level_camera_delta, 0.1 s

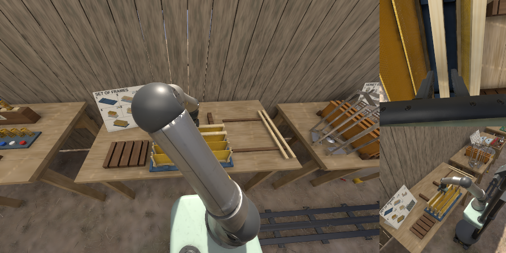R 6 618 462, 0 100 0, -7 0 100, 31. Base. Camera 761, 0 77 64, 100 0 0

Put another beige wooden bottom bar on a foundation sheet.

R505461501500500500500 B500500500
